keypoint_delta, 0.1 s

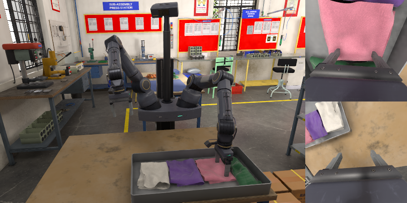R -175 408 1017, 13 98 -13, -98 14 14, 90. L 335 643 846, 0 100 0, -9 0 100, 100. Base. Camera 665, -1 32 95, 100 3 0

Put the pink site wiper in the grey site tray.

R500500500 L502501500500500499500499499
